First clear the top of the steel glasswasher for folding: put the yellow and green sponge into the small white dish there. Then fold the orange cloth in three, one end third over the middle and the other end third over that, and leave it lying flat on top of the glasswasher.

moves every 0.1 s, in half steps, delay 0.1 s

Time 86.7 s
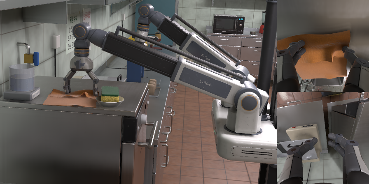C515 R504598772488599503479500402028t500477646i512522647m488522647e532550763 L447614669499600500597501476104t500565644i512443646m488443646e472561666

Lt500498501i500500501
Lt500492502i500503501
Lt500491501
Lt500494501i500501500m500501500
Lt500492502i500504501m500505501
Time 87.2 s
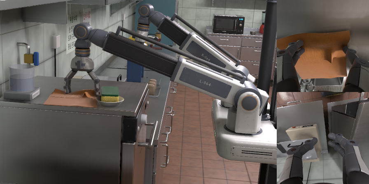C515 R504598772488599503479500402028t500477646i512522647m488522647e532550763 L448614669499600500597501476103t500562645i512441647m488442647e472561666

Lt500498501i500501500m500499500
Lt500496500i500503500m500504500
Lt500491501i500507501m500507501
Lt500501500i500498500m500498500
Lt500504499i500497499
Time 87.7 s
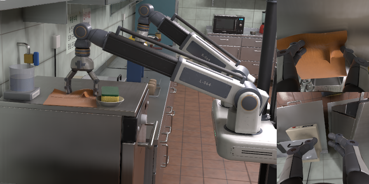C515 R504598772488599503479500402028t500477646i512522647m488522647e532550763 L448614669499600500597501476091t500555646i512446648m488447647e472561666

L502490499t500506499i500495499
L502478499t500504499i500498499
L502478499
Lt500499500
hold
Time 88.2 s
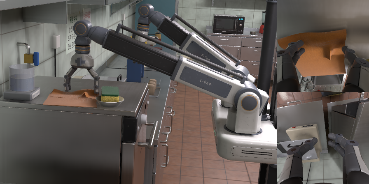C515 R504598772488599503479500402028t500477646i512522647m488522647e532550763 L447611669498600500597502476102t500561645i512441646m488442647e472558666

hold
L500494490500502500500t500497500i500502500m500501499
L497490479t500489500i500511500m500509499
L495492472t500496501i500503501m500502501
L496496474t500488501i500509501m500508501
L498502483t500501500i500505500m500505500
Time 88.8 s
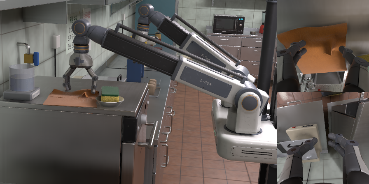C515 R504598772488599503479500402028t500477646i512522647m488522647e532550763 L446610665499600500597501475089t500553646i512447647m488446647e471557663

L499504494t500501499i500504499m500503499
L502508499t500501499i500501499m500502499
L502512500t500497500
L502512499t500493500i500506500m500506500
L502508500t500484500i500513500m500513500
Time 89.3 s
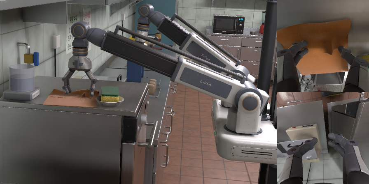C515 R504598772488599503479500402028t500477646i512522647m488522647e532550763 L446613664499600500597501475080t500550646i512452646m488452646e471559661

Lt500500499i500499500m500499500
Lt500505500
Li500493500
Lm500497500
Lt500501500
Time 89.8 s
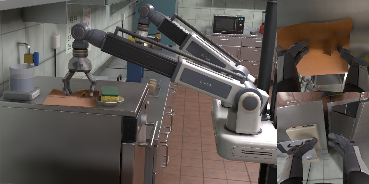C515 R504598772488599503479500402028t500477646i512522647m488522647e532550763 L446614664499600500597501475078t500548646i512453646m488453646e471560661

L504498499t500504500i500496500m500497500
L507498498t500511500i500490500m500491500
L509498498t500511500
L509500496t500509499
L509500496t500505499
L507498498
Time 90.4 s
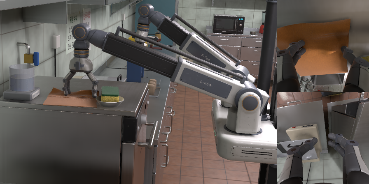C515 R504598772488599503479500402028t500477646i512522647m488522647e532550763 L447614663499600500597501475098t500559645i512444647m488444646e472561661

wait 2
Lt500500499
Lt500499500
hold
Lt500498501
L504500501t500498501
L504502501t500497501
hold
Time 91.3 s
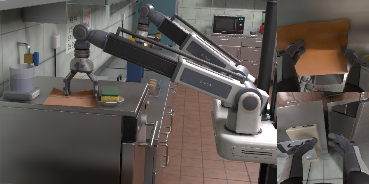C515 R504598772488599503479500402028t500477646i512522647m488522647e532550763 L448614663499600500597501475098t500559645i512444646m488443646e473561660

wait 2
L501502496500502500500t500498500
L498502491500504500500
L497502487500506500500m500501501
L497502487500506500500
L498502489500504500500
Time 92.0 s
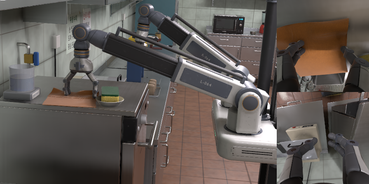C515 R504598772488599503479500402028t500477646i512522647m488522647e532550763 L447614662499600500596501473097t500557645i512443646m488443646e472561660

hold
hold
hold
L502480499t500492500i500509500m500508500
L501460496501502502500t500488500i500513500m500512500
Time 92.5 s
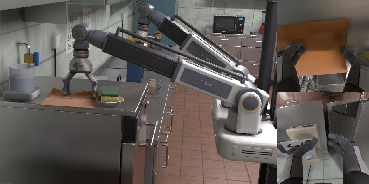C515 R504598772488599503479500402028t500477646i512522647m488522647e532550763 L447614661499600500596501471096t500557645i512444646m488443647e472561659

L499450485506514508500i500513500m500511500
L497454470511526515500t500494500i500512500m500511500
L495470453517540525500t500496500i500512500m500512500
L493488445521550530500t500496500i500512500m500512500
L492500440525556533500t500494500i500506500m500511500
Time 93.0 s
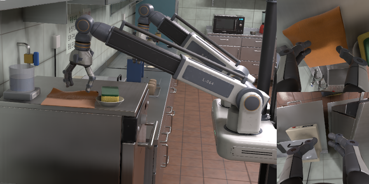C515 R504598772488599503479500402028t500477646i512522647m488522647e532550763 L445605654487599511586517452065t500544645i512463646m488462647e476553650

L488502439524556535500t500489500i500505500m500505500
L489502437524556535500t500488500i500504500m500505500
L490500440524556535500t500491499i500509499m500508499
L488500439524556535500t500498500i500502500m500502500
L488500439524556535500t500494499i500504499m500504499
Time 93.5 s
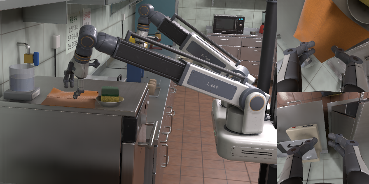C515 R504598772488599503479500402028t500477646i512522647m488522647e532550763 L442605639472586543543551426041t500531645i512473646m488473647e482560621

L488502439523554532500t500499500i500498500m500498500
L489506444521552530500
L491522463517540525500t500502501
L496538483512526517500
L500548500506514508500
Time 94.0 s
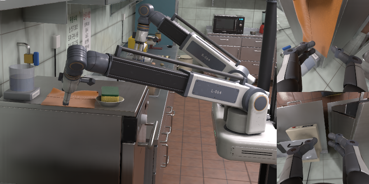C515 R504598772488599503479500402028t500477646i512522647m488522647e532550763 L438608627475569568495570428041t500530645i512472646m488472646e477570595

L502546507
L504538509
L504526507
L503514505
hold
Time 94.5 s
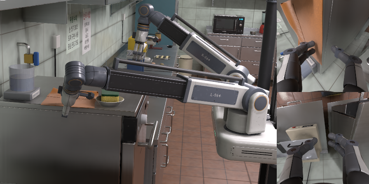C515 R504598772488599503479500402028t500477646i512522647m488522647e532550763 L438619628477567571491571430042t500530646i512472646m488471646e476581594

hold
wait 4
L504494501
hold
L502496500
hold
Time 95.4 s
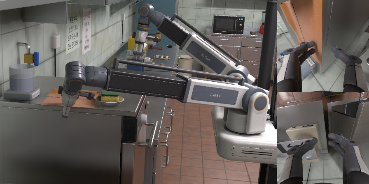C515 R504598772488599503479500402028t500477646i512522647m488522647e532550763 L438619628477567571491571430042t500530646i512472646m488471646e476582594

hold
L503498497
L501500494
L501500494
L502500499
L502500500
L502500500
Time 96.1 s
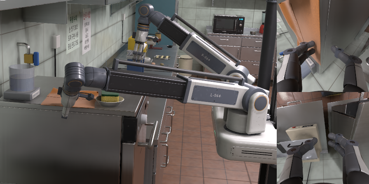C515 R504598772488599503479500402028t500477646i512522647m488522647e532550763 L438619627477567571491571430042t500530646i512472646m488471646e476582593

Li500500501
Li500500501
hold
hold
L502500500
hold
Li500502500
hold
hold
L502500500i500503499
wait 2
Li500504499
hold
Li500505500
Lt500494500m500505500
L502500499
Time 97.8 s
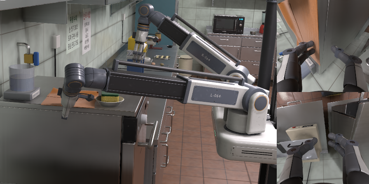C515 R504598772488599503479500402028t500477646i512522647m488522647e532550763 L438620627477567571491571430043t500530646i512469646m488471646e476583593

L503500497t500494500i500501500m500505500
L501500496t500494500m500505500
L501500494t500494500i500501500m500505500
Lt500494500
L501500494t500494500m500506500
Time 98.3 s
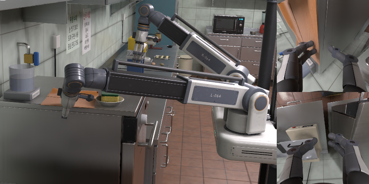C515 R504598772488599503479500402028t500477646i512522647m488522647e532550763 L438620626477567571491571430032t500521646i512469647m488476647e476583593

Lt500494500m500502500
L501500494t500494500m500502499
L501500494t500494500
Lt500494500
Lt500494500
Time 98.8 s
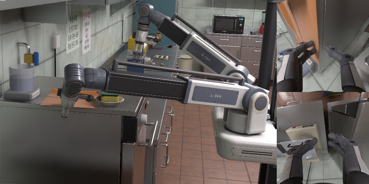C515 R504598772488599503479500402028t500477646i512522647m488522647e532550763 L438620625477567571491571430023t500512646i512469647m488475647e476583592

Lt500494500m500502500
Lt500494500
Lt500498499m500502499
Lt500493496i500508498m500508498
Lt500498500i500504500m500505500
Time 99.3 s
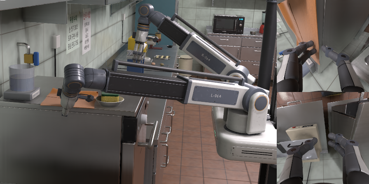C515 R504598772488599503479500402028t500477646i512522647m488522647e532550763 L438620625477567571491571430015t500504646i512468647m488475647e476583592

Lt500499501i500506500m500505500
Lm500506500
Li500506499m500507499
Li500506499m500502499
L500502498i500507499m500502499
Li500503499
Lt500490495i500509498m500510497
L502498500500500500500t500499500i500501499m500506499
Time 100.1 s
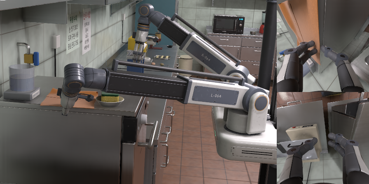C515 R504598772488599503479500402028t500477646i512522647m488522647e532550763 L438620625477567571491571430010t500501645i512471647m488477647e475583591

L502496499t500499500i500502499m500502499
L500494498498498501500t500491495i500509498m500510497
L500492498t500481488i500517496m500517494
L502490500t500478484i500520494m500521492
L502490499t500482487
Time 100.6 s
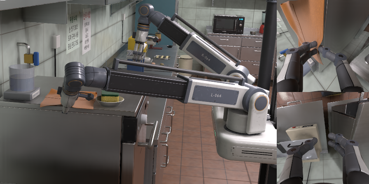C515 R504598772488599503479500402028t500477646i512522647m488522647e532550763 L438618625476567571491571430000t500494642i512481645m488479646e476582592

L502490499496500499500m500521493
L501488502490500500500
L502484509483500502500t500485489
L503482511472500504500i500510497
L505482514466500504500
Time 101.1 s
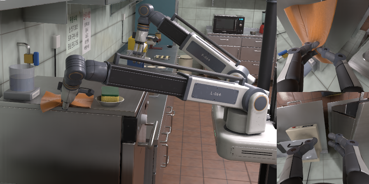C515 R504598772488599503479500402028t500477646i512522647m488522647e532550763 L438616626475573564491564424000t500492641i512484644m488483645e476577594

L504484516464500506500
L504484516462500505500
L505484514462500505500i500510496m500518493
L503482513462500505500
L504484516462500505500
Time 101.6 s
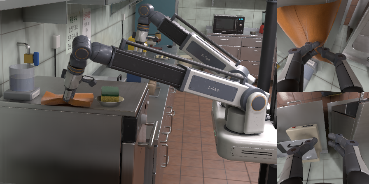C515 R504598772488599503479500402028t500477646i512522647m488522647e532550763 L439612629472589537488535407000t500492641i512485644m488483645e479566611

L504484516462498505500
L504486516462498505500
L504486516462500505500
L504490517462500505500
L503492519462500505500
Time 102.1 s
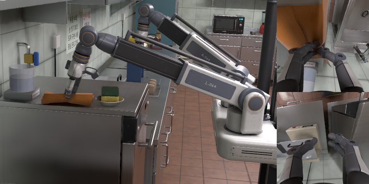C515 R504598772488599503479500402028t500477646i512522647m488522647e532550763 L439609632468595505488501401000t500492641i512485644m488483645e482560630

L505490520462500505500
L505490520462500505500
L505492520462500505500
L503492519462500503500
L504492517464500504500
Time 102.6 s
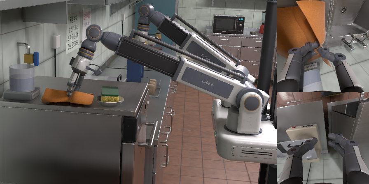C515 R504598772488599503479500402028t500477646i512522647m488522647e532550763 L439608636464589473489467406000t500492640i512485644m488483645e485561650

L504494517466500504500
L504494516470500505500
L503494511476500504500
L504494507485500503500
L503496505489500502500
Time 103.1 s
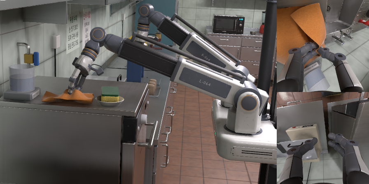C515 R504598772488599503479500402028t500477646i512522647m488522647e532550763 L440606640461578451490443418000t500491640i512485644m488483645e487566666

L503498503
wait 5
L502498499
hold
hold
L504494507498504501500
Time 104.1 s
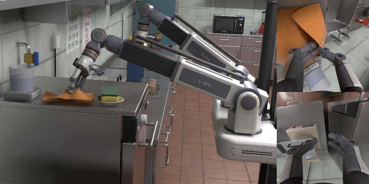C515 R504598772488599503479500402028t500477646i512522647m488522647e532550763 L440606640461576448490441420000t500491640i512485644m488483645e488567668

L506490518493510502500
L506486524491514504500
L506484526490514506500
L508486527490514506500
L506486526490514506500
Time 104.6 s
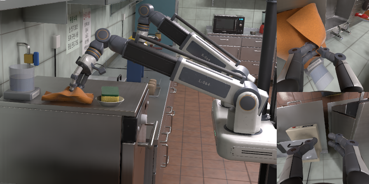C515 R504598772488599503479500402028t500477646i512522647m488522647e532550763 L441604645455572447485436425000t500491640i512485644m488483645e492568672

L505488520493512504500
L504490516495508503500
L504494507498504501500
hold
hold
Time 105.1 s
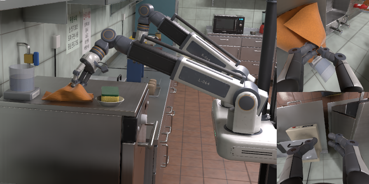C515 R504598772488599503479500402028t500477646i512522647m488522647e532550763 L441602650448567448481431430000t500491640i512485644m488483645e497569676

hold
hold
R498492493493500502500
R491486487486500505500
R485482484480500507500
R482480481475500508500
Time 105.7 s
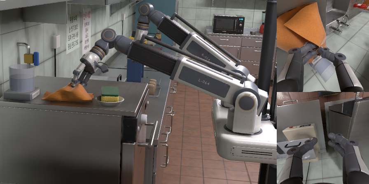C515 R503596771486599496479493402028t500477646i512522647m488522647e532549764 L441602650448567448481431430000t500491640i512485644m488483645e497569676

R480478479473498508500
R480478479473498508500
R482480481476498506500
R485484484480500505500
R491488487484500504500
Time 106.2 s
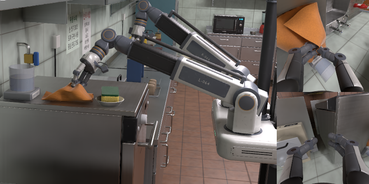C515 R497591765480595474481471406028t500477646i512522647m488522647e530547771 L441602650448567448481431430000t500491640i512485644m488483645e497569676

R496490491489500503500
hold
R500496498
hold
hold
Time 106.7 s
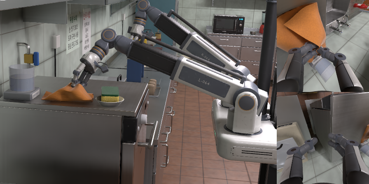C515 R496590764478592468482464408028t500477646i512522647m488522647e529546773 L441602650448567448481431430000t500491640i512485644m488483645e497569676

L497488503496500501500
L492476508494498501500
L489470512492498500500
L489470512492498500500
L492474508492498500500
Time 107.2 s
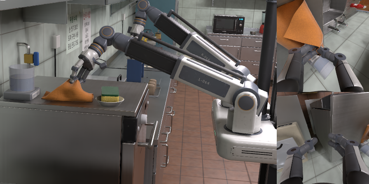C515 R496590764478592468482464408028t500477646i512522647m488522647e529546773 L439598651448565444482428433000t500491640i512485644m488483645e495567678

L494480507
L497488503498500501500
hold
hold
hold
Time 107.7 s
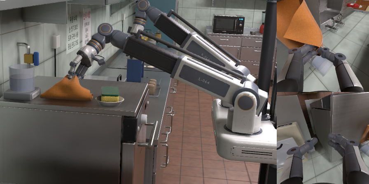C515 R496590764478592468482464408028t500477646i512522647m488522647e529546773 L438595653448563442483426435000t500491640i512485644m488483645e492565681

hold
L495500513
L487502528
L480504538499500498500
L479504536
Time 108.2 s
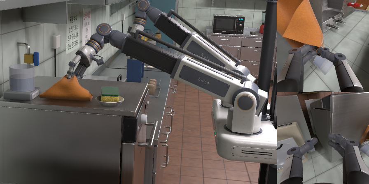C515 R496590764478592468482464408028t500477646i512522647m488522647e529546773 L436596656448563442483426435000t500491640i512485644m488483645e491565684

L482502533500500500500
L488502526
L495500513
hold
hold
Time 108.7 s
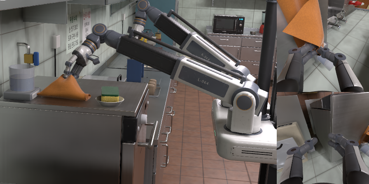C515 R496590764478592468482464408028t500477646i512522647m488522647e529546773 L432597663449563441482425436000t500491640i512485644m488483645e486566691

hold
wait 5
L503504497503500497500
L504510493506500493500
L504512491506500493500
L506512491506500493500
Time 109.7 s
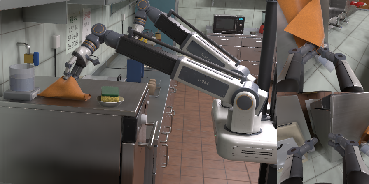C515 R496590764478592468482464408028t500477646i512522647m488522647e529546773 L432598662451566443480428434000t500491640i512485644m488483645e485566690

L506514491506500493500
L506514491508500494500
L506512491508500494500
L506512491506500493500
L506512491506500493500
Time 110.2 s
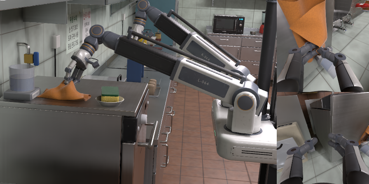C515 R496590764478592468482464408028t500477646i512522647m488522647e529546773 L433603660455572447476433430000t500491640i512485644m488483645e484566686

L504512491506500493500
hold
hold
hold
hold
